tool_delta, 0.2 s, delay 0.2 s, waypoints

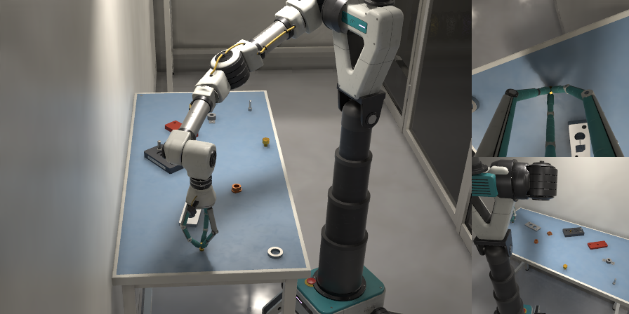R -81 1237 1558, 0 100 0, -70 0 71, 3, tips 0 -6 199, 7 5 199, -8 5 199. Base. Camera 2113, 1 52 85, 100 -1 0

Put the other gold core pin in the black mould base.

R493521460502512503497t500508497i490494496m510494496 B500500500
